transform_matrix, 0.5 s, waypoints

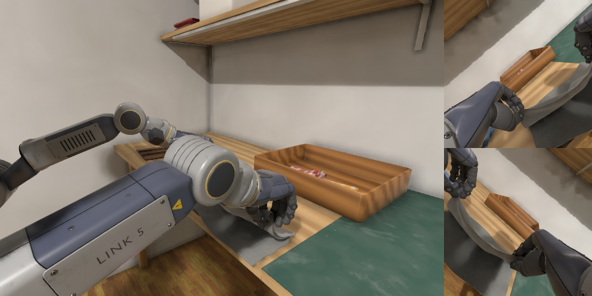R 502 -114 823, 35 9 -93, 91 19 36, 0, tips 15 35 126, 22 49 125, 4 51 126, -13 47 122, -28 49 109. L 513 101 842, 36 -8 -93, -91 20 -37, 0, tips 16 -41 122, 21 -54 124, 4 -54 124, -13 -51 122, -27 -53 109. Base. Camera 198 -392 1070, 56 78 -27, 81 -58 1
right matrix: -0.211 0.912 0.352 0.502 0.977 0.193 0.086 -0.114 0.011 0.362 -0.932 0.823; gripper: 0.000; thumb: 0.015 0.035 0.126; index: 0.022 0.049 0.125; middle: 0.004 0.051 0.126; ring: -0.013 0.047 0.122; little: -0.028 0.049 0.109
left matrix: -0.214 -0.909 0.357 0.513 -0.977 0.198 -0.080 0.101 0.002 -0.366 -0.931 0.842; gripper: 0.000; thumb: 0.016 -0.041 0.122; index: 0.021 -0.054 0.124; middle: 0.004 -0.054 0.124; ring: -0.013 -0.051 0.122; little: -0.027 -0.053 0.109
base: 0.000 0.000 0.000

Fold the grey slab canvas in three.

right matrix: -0.212 0.896 0.390 0.492 0.977 0.191 0.093 -0.114 0.008 0.401 -0.916 0.815; thumb: 0.016 0.056 0.119; index: 0.021 0.041 0.121; middle: 0.005 0.045 0.123
left matrix: -0.205 -0.895 0.397 0.502 -0.979 0.188 -0.084 0.102 0.000 -0.405 -0.914 0.831; thumb: 0.017 -0.046 0.120; index: 0.021 -0.049 0.122; middle: 0.004 -0.053 0.124; ring: -0.013 -0.052 0.122
